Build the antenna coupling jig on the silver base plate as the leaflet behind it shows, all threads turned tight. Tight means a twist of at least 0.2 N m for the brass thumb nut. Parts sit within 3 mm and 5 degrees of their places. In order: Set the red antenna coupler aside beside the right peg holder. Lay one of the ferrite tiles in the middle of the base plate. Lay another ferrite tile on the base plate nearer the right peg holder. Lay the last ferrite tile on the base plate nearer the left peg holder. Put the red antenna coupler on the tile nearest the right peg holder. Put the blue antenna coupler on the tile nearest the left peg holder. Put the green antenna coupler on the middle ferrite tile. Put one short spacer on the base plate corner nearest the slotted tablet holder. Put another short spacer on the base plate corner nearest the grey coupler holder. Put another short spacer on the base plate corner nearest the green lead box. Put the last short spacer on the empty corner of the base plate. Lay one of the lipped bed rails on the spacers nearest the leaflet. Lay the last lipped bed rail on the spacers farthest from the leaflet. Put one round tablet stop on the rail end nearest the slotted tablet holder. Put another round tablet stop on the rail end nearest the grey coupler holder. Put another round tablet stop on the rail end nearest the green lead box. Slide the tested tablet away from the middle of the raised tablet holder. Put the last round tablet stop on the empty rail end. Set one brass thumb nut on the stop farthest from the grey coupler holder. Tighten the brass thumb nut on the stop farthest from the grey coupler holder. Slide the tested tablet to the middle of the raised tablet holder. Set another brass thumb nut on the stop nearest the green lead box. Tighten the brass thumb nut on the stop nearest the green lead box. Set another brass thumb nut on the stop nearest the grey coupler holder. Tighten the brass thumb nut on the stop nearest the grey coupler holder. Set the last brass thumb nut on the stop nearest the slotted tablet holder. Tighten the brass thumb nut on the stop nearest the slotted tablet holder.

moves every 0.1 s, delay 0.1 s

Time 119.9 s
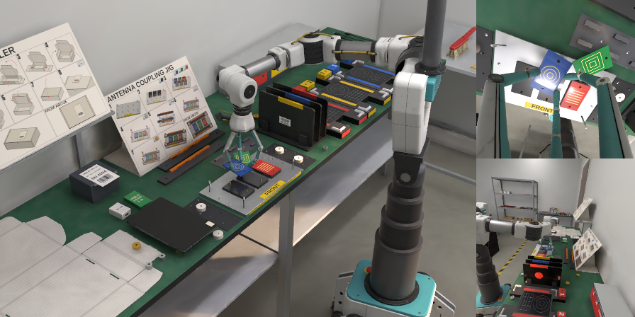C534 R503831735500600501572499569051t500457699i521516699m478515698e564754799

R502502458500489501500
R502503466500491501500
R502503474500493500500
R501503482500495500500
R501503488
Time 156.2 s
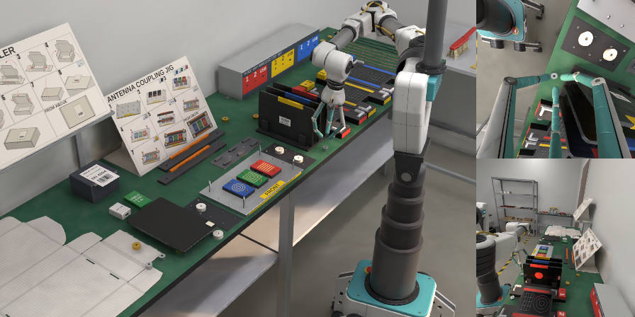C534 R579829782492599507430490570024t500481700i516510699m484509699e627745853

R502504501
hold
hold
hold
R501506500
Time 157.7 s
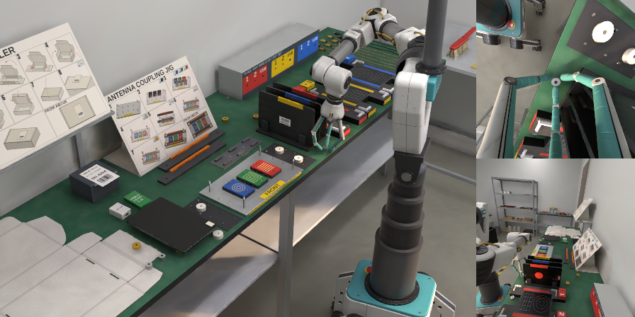C534 R580844785492599507428489569024t500481700i516510699m484509699e629752853

Rt500503500i498499500m502499500
Rt500505500i496498500m503498500
Rt500505500i496498500m503498500
Rt500505500i496498500m503498500
Rt500501500i501500500m504498500
Rt500503499i498498499m502498499
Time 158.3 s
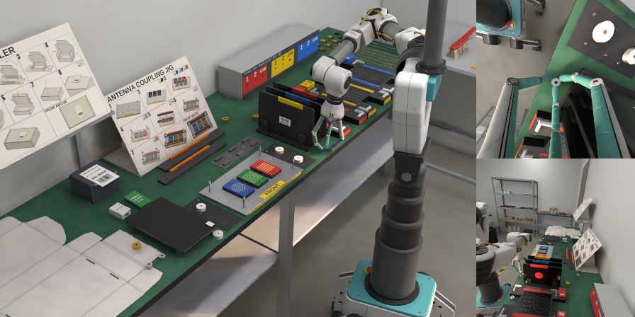C534 R580844785492599507428489569017t500486700i513508700m487508699e629752853

Rt500507497i492494497m507495497
Ri491495497m506496497
Rt500505498i493496498m505497498
hold
Rm505496498
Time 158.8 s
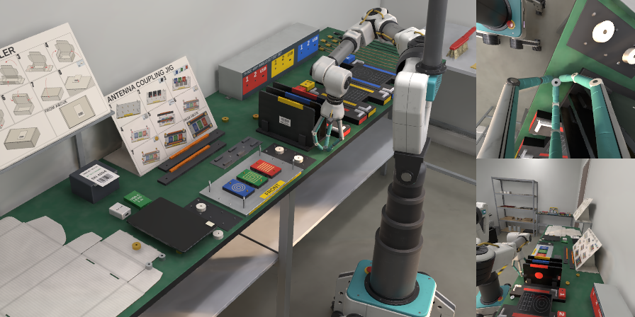C534 R580844785492599507428489569015t500487699i512508699m488508699e629752853

hold
hold
R500493498m506496498
R500485498
R499473497
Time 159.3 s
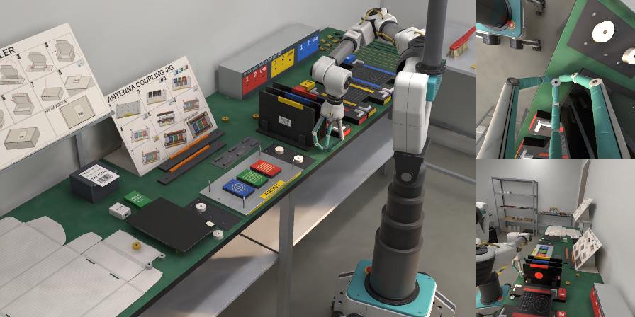C534 R580844785492599507428489569015t500487699i512508699m488507699e629752853

R498463494t500506498i493495497e500483501
R494456483e483480496
R489455469m507496497
R481465451
R474479440i493495497
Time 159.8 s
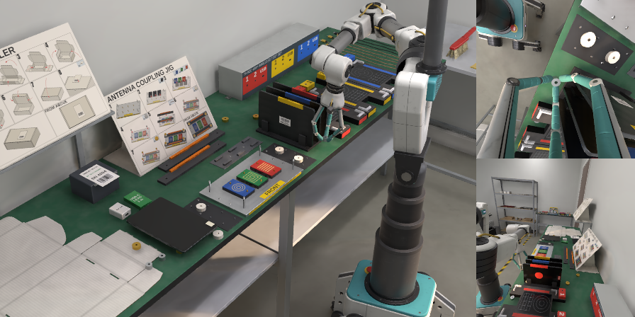C534 R578830781492599507428489569015t500487699i512508699m488507699e624746852

R464491437i492494497
R457496442m507495498e429502457
R453498452e444501461
R454499463e458500467
R459501473
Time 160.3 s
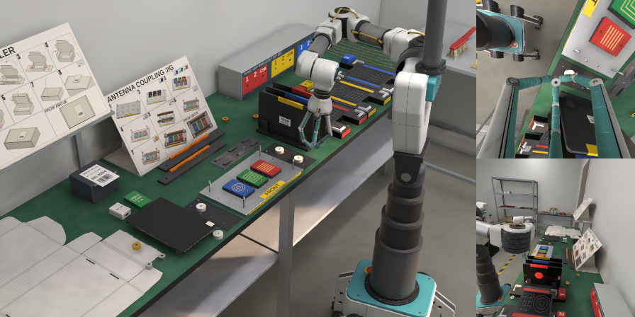C534 R563825758493599508428489569015t500487699i512508699m488507699e593745837

R466502481
R475503486
R483503490500500500500
R489504493
R493504495
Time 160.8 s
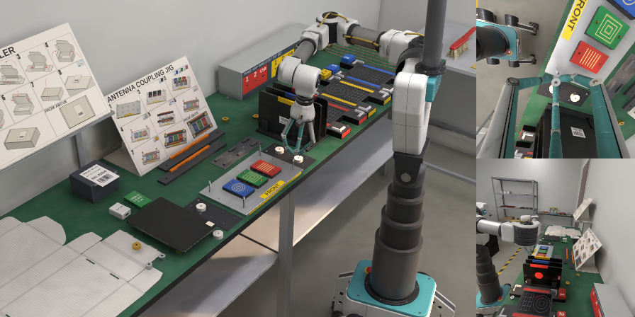C534 R549826750493599507428490569015t500487699i512508699m488507699e583746828

R497504497500500501500
R499503498
R500502499
hold
hold
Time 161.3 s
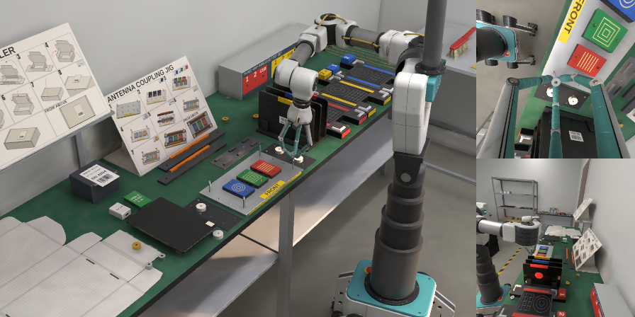C534 R547828749492599507428489569015t500487699i512508699m488507699e581747827

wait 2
R501501497
R501503497
R501505497
R501505498
R501505498
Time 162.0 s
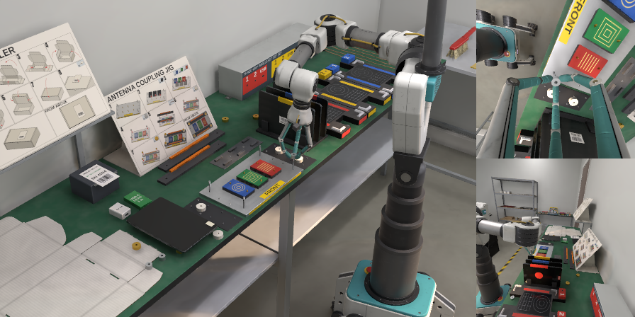C534 R548829749492599507428489569015t500487699i512508699m488507699e581748827

R500506498
R500506498
R500506499
R501506499
R501506498
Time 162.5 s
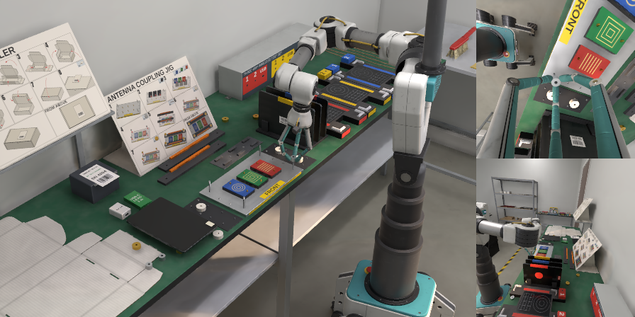C534 R547832749492599508428489569015t500487699i512508699m488507699e581749826

R501507498
R501506498
R500506498m508494496
R500506498
R500506498
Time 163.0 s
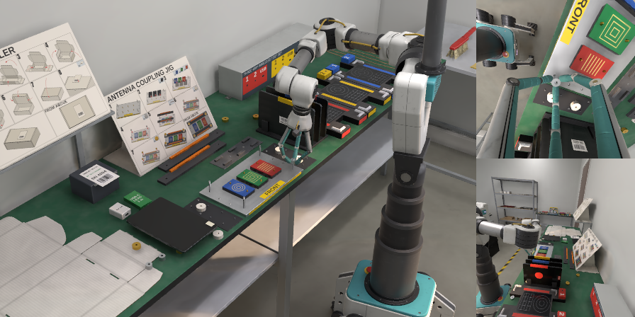C534 R548834749492599507428489569015t500487699i512508699m488507699e581751826

R501506498
R501506498
R501506498
R501506498
R501506499
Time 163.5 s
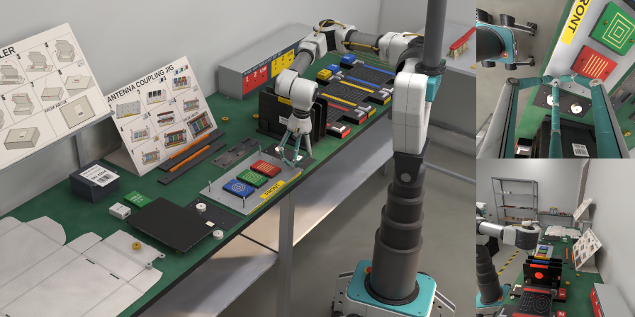C534 R548837749492599507428489569015t500487699i512508699m488507699e581752826

R501506499
R500507499
R500507498
R500506498t500505499i493493497m509495497
hold
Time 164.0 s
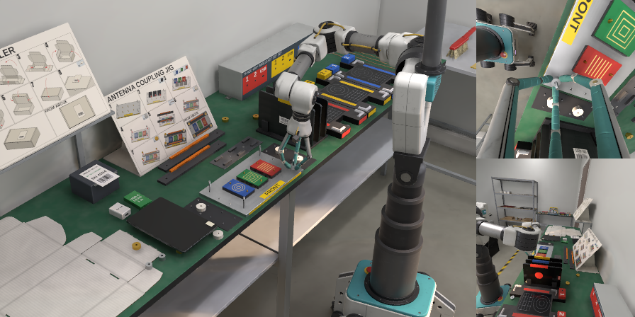C534 R548840749492599507428489569015t500487699i512508699m488507699e581754826

hold
R501500498
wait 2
Rt500503500i497496499m504497499
Rt500499500i499500500m500499500
Ri501500500m499500500
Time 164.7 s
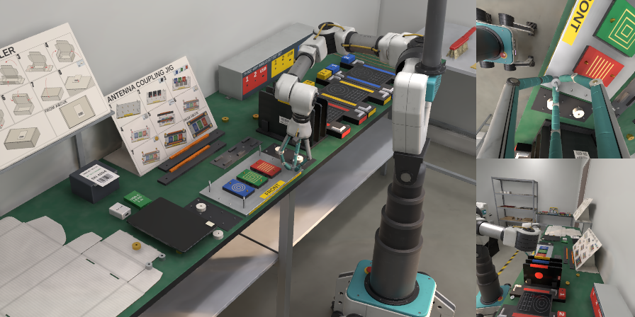C534 R548841749492599507428489569015t500487700i512508699m487508699e581754826

Rt500498500i501500500m499501500
Rt500498500i502501500m499501500
Rt500496500i503501500m498501500
Rt500495500
hold
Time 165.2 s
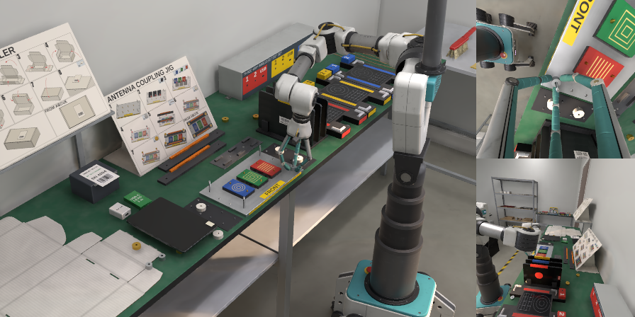C534 R548841748492599507428489569021t500484699i514510699m485509699e581754826

Rt500497500m500500499
hold
R500494499
R500485499
R500473499500501500500t500497501i502501500m498501501
R501463499500502500500i503501500m497501501
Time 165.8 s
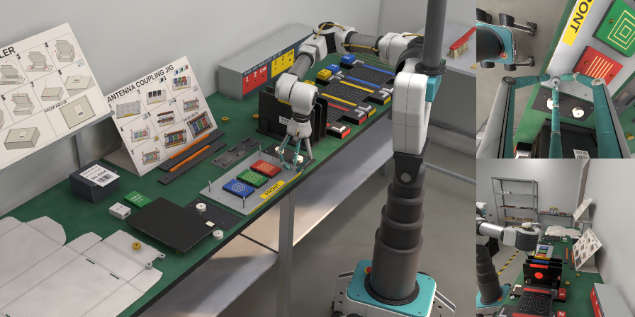C534 R547840749492599507428489569025t500480699i516510699m484509698e581754826

R501455499499507500500t500499500m497501501
R501450499498515501500
R501441501496524502500
R504431504495533502500
R512429515494538502500e523468522
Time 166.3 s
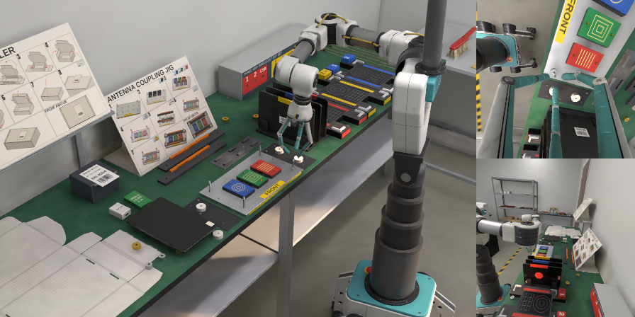C534 R547822749492599506439490578030t500478699i519511699m481511699e582745828

R525437531493541502500e541472534
R537453548493542501500e562480547
R547469560493543501500
R551482566493543500500
R552491567493542500500
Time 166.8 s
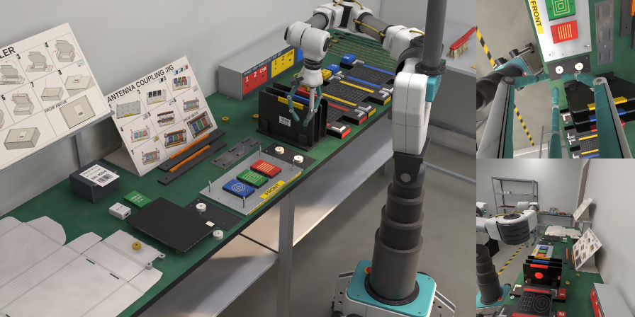C534 R560798765491600500497499600030t500478699i519511699m481511699e608735846

R553496567493542499500
R553498567493542499500
R553499567493542498500
R553500568493542498500
R552502568493542497500
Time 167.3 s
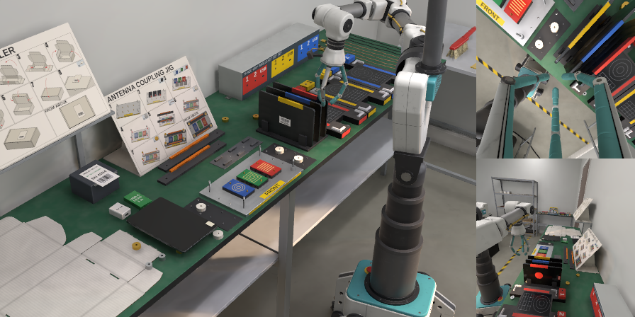C534 R579797790490599495549509587030t500478699i519511699m481511699e646738856

R552505567493542497500
R551513565493542496500
R549524562493542496500e593503463
R540538551494541496500
R527552534494539496500
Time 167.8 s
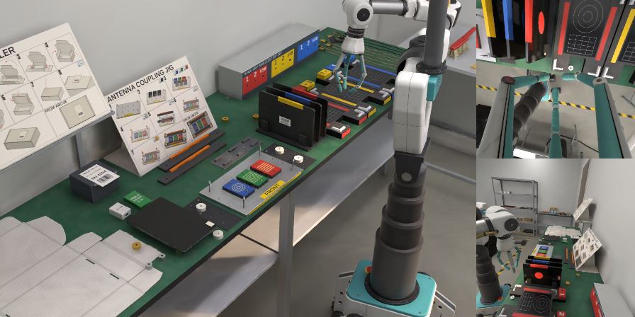C534 R602802819490599490592513537030t500478699i519511699m481511699e698740844

R514558517495534496500
R506555507496529496500
R502544502497522497500
R501533500498517498500
R501522498498511499500
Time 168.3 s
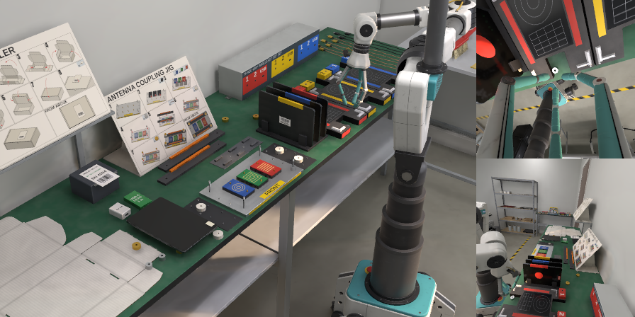C534 R607822826490599487599510496030t500478699i519511699m481511699e702740841

R501515498499508500500
R500509499
R500506499
R500503499
hold
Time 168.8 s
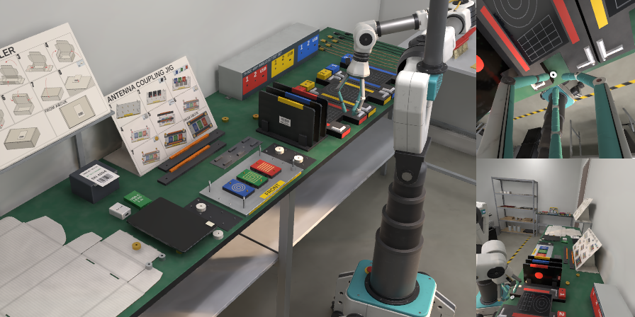C534 R607829826489598486598509485030t500478699i519511699m481511699e702739842

R500500498500500500500
hold
hold
hold
R500505497501500499500
R499513496502500499500
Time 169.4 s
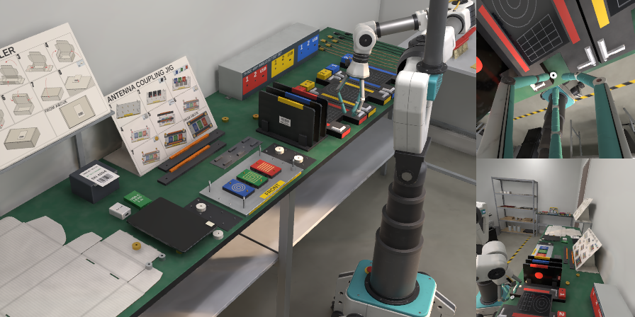C534 R607830826489598486598509485030t500478699i519511699m481511699e702740842

R498521494502500498500
R497525494503500498500
R498525494
R498522495
R499517496
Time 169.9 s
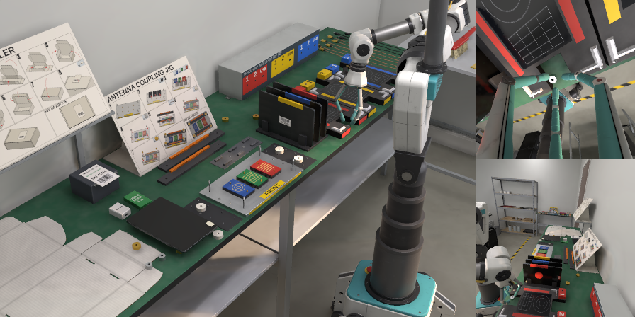C534 R606839825492599489599507485030t500478699i519511699m481511699e697740845

R499512497
R500507498
Ri504502501
R501503499t500502500i501501502m502499500
Rt500504500i499499502m504498500
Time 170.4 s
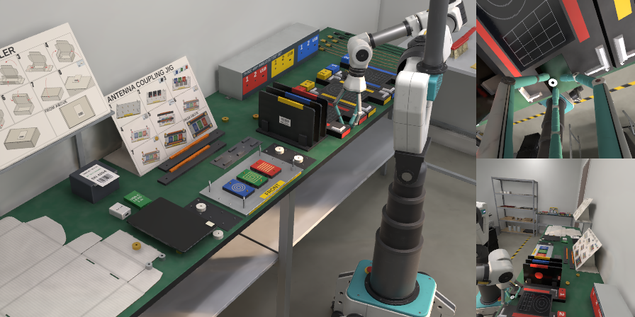C534 R606843824492599490599507485027t500478699i515509698m481511699e694741846

Rt500504500m504498500
Rt500504500i499499501m504498500
Rt500504500m504498500
Rt500503499i496498499m505497498
Rt500506498i493496497m508494497
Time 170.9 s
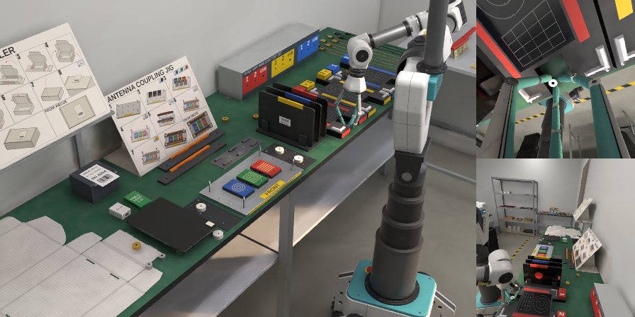C534 R606843824492599490599507485016t500484699i510506699m487509700e694741846

hold
Rt500505499i498498499m505495498
Ri499499500
Rm504494498
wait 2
R501491498
R501482498e509502496
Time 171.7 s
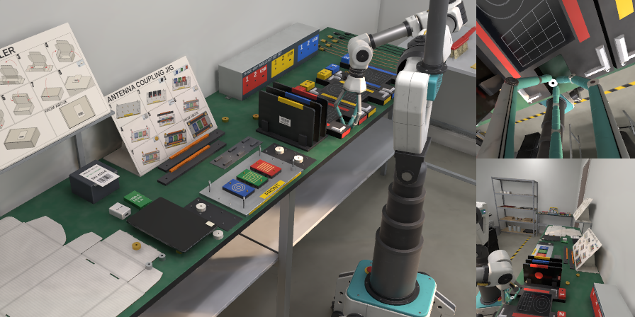C534 R606844824492599489599507485013t500484699i507504698m487508699e694741846

R500467499
R500455499
R500439499
R500428498
R497420496i498500500m503493499
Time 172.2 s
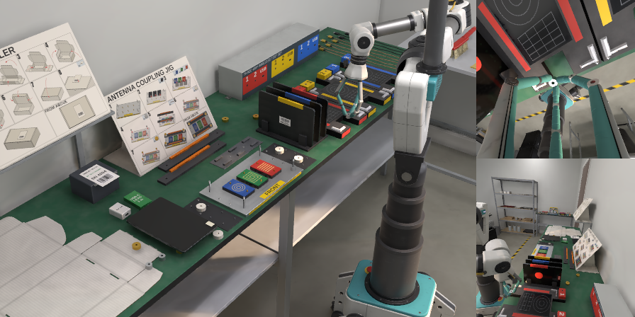C534 R606824824491599489599507485013t500484699i507504698m487508699e699740843

R491418493i497499499m504492498
R474428484t500506498i496498499m505492498
R456442474t500507498m508492497
R439461465
R430476461
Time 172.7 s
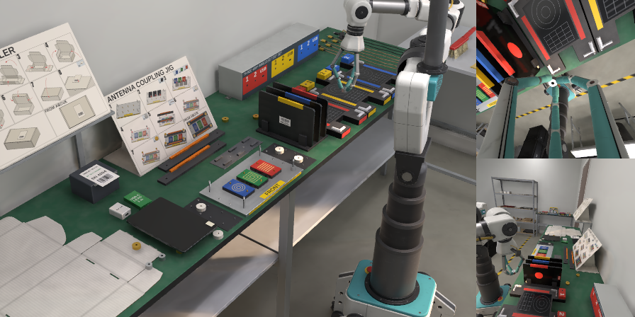C534 R597799819491599489599507485012t500484699i506504698m486508700e691740848

R426487458501500500500t500505498i499499499m506493497e403496521
R425494457t500504499i501500500m505494498e402494511
R424497456t500505499
R424499456
R425499456t500505499i499499500m504495498
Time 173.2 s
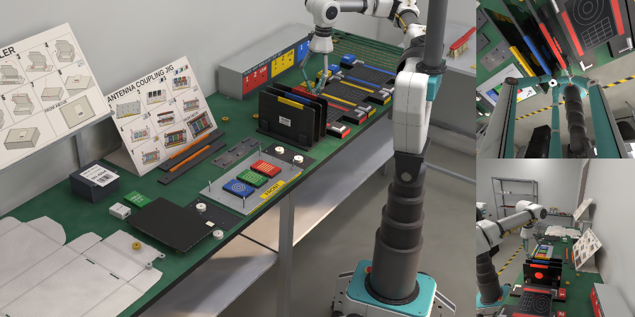C534 R566794803492599490599506485013t500484699i507504698m487508700e650738856

R425500456
R426503456e420497475
R427508456
R431519457t500505498m506494497
R439532459t500506498i498498499m506493497
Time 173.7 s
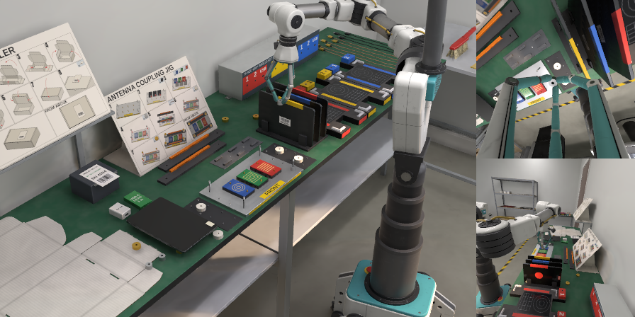C534 R535796786493599490599506485013t500484699i507504698m486508700e613737848

R456547466t500507498i496498498m507493497
R474556474501500502500
R490556483
R498549488i497498499m507492497
R501538492t500505498i501500500m504494498
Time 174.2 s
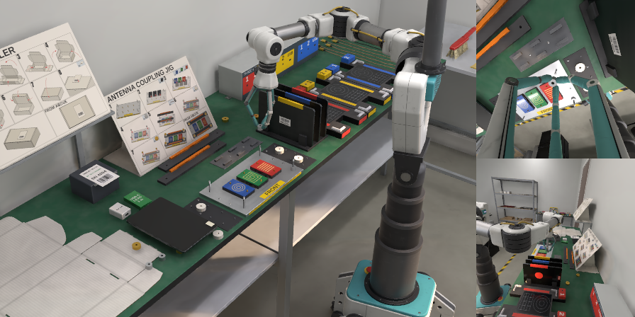C534 R520818775492599491599507485012t500484699i506504698m487508699e594746838

R502528494t500504499
R501519496t500505499m505494498
R501512496i499499500
R501508497m504495499
R500505498t500504498i499500500
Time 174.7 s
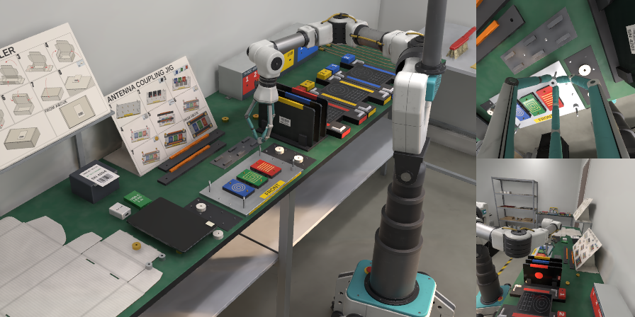C534 R520827773491599491599507485013t500484699i507504698m487508699e594751837

hold
Rt500504499m505494498
Rt500505499i499499499
hold
hold
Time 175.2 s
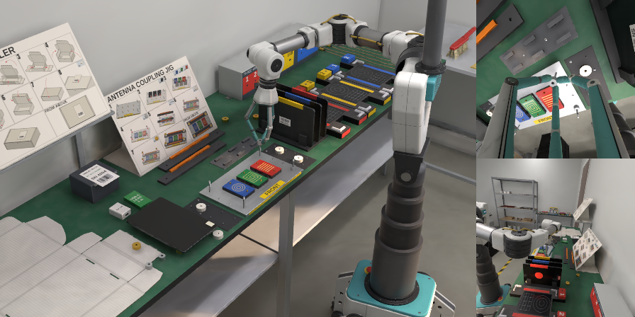C534 R520828773491599491599508485013t500484699i507504698m486508700e594751837

R501500498m506494497
R501501498
R502503498
R501504498
R501505499
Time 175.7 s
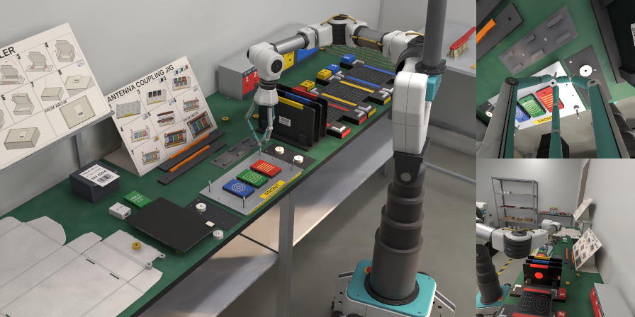C534 R520829773491599491599508485013t500484699i507504698m487508699e594752837

R501505499
R501506499
R501506499
R500506499
R500506499
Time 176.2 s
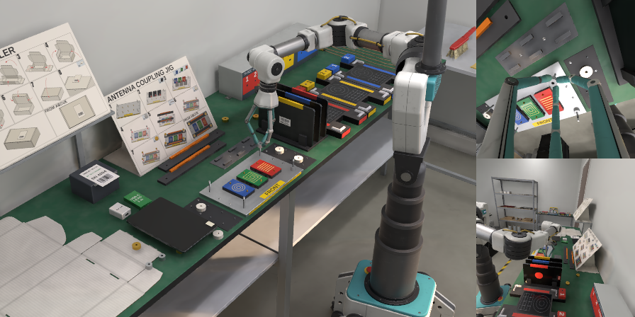C534 R520831773491599491599507485013t500484699i507504698m487508699e594753837

R500506498
R501506498
R501505498
R501505499e500500500
R500505499
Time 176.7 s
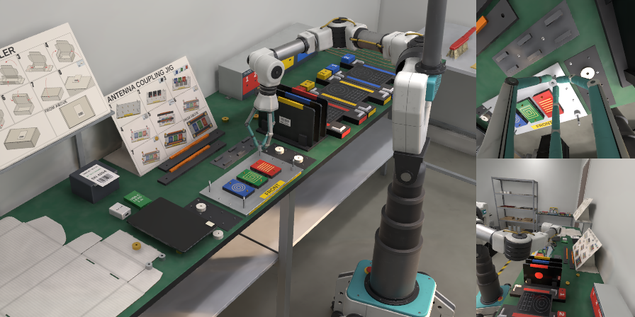C534 R520834773491599491599508485013t500484699i507504698m487508699e594754837

R500506499
R500506499
R501506499
R501506499
R501506499
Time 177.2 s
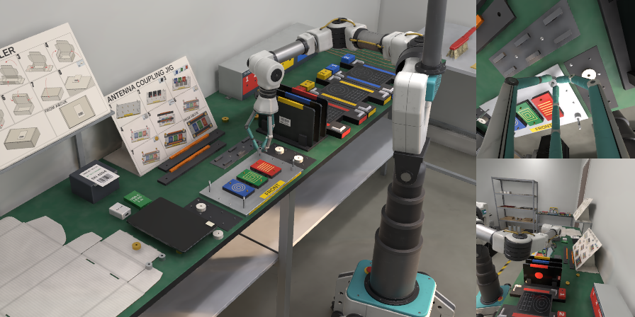C534 R520837773491599491599508485013t500484699i507504698m487508699e594755837

R501506499
R501506498
R500506498
R500506499
R500504499
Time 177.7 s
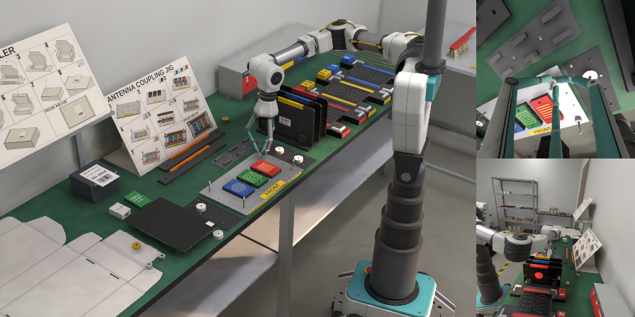C534 R520840773491599491599507485013t500484699i507504698m487508699e594756836

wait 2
Rt500504499i500499500m503495499
Rt500501500i500499500m501498500
Rt500499500i500501500m499500500
Rt500499500i501501500m499501500
Rt500498500i502502500m498501500
Rt500498500i503502500m498501500
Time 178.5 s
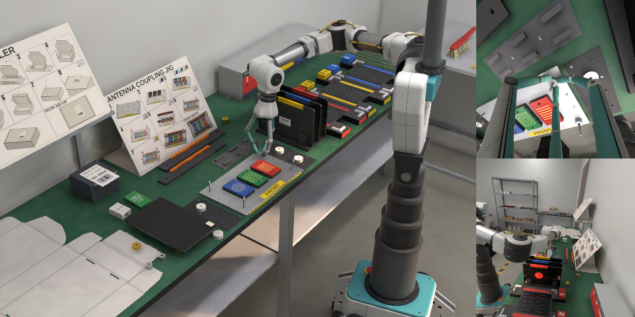C534 R520841773491599491599507485015t500483699i507504698m486509700e594757836

Rt500496500i504502500m497502500
Rt500498500i507504501m497501500
Ri507504501
Ri505503501
Ri503501501
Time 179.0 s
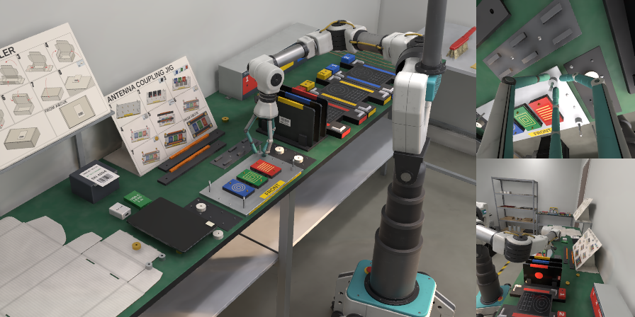C534 R520841773491599491599507485026t500479699i515509698m482511700e594757836

R501493499i502501501
R501485499
R501475499
R501468499
R501465499
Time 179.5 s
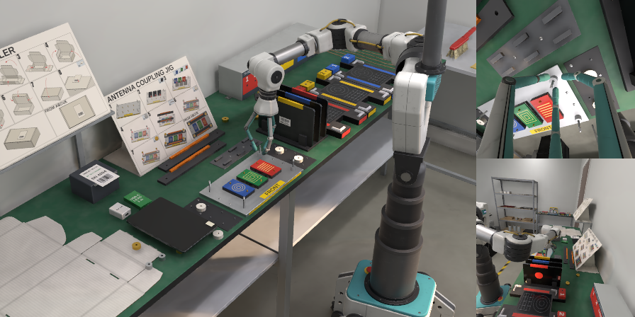C534 R520837773491599491599508485029t500479699i518510699m482511700e594755837

R500466498
R500470499
R501476498
R501484499
hold
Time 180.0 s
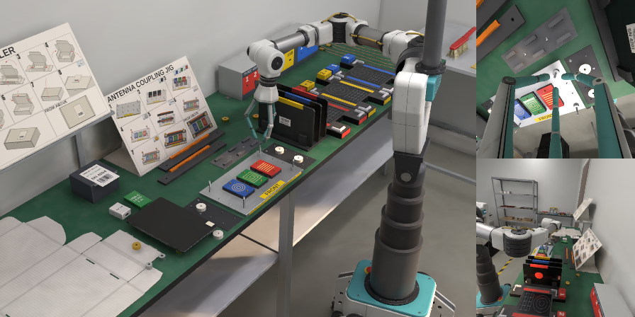C534 R520825773491599491599508485029t500479699i518510699m482511700e594750837

hold
hold
hold
B501502500
B503508500
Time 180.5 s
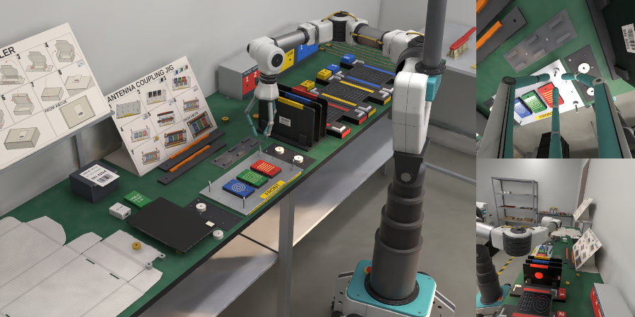C534 R520823773491599491599508485029t500479699i518510699m482511700e594749837

B506518500
B510528500
B513537500
B516545500
B518552500
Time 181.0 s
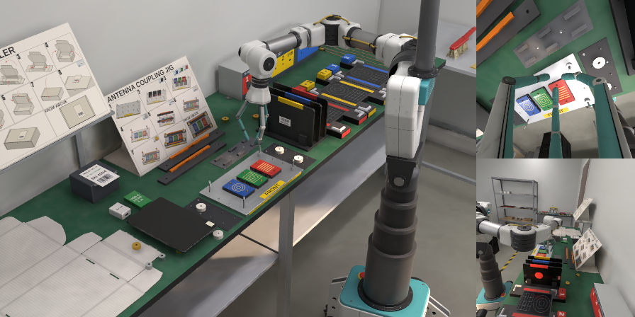C534 R511823763491599491599508485029t500479699i518510699m482511700e585749829

B520557500
B522561500
B523565500
B524567500
B524567500
